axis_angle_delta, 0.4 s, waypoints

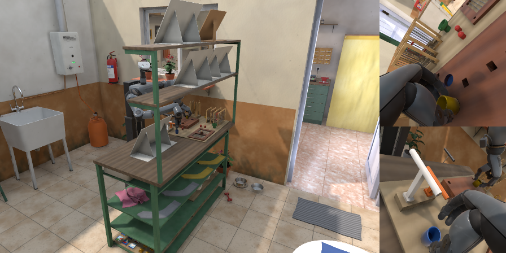R 532 -96 974, 1 -1 -100, -54 84 -1, 42, tips 17 17 124, 26 76 125, 6 76 124, -13 41 67. L 437 239 979, -8 27 -96, -95 -31 -1, 24, tips 17 -28 123, 25 -68 125, 6 -68 124, -13 -42 57. Base. Camera 1816 -1952 1857, -49 80 -36, 85 52 0

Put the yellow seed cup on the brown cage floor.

right position: 0.0 0.0 0.0; gripper: 4.2; thumb: 0.0 0.0 0.0; index: 0.0 0.0 0.0; middle: 0.0 0.0 0.0; ring: 0.0 0.0 0.0
left position: 0.0 0.0 -0.9; gripper: 0.9; thumb: 0.1 -1.4 -0.4; index: -0.1 0.7 -0.2; middle: 0.0 0.7 -0.2; ring: 0.0 0.0 0.0
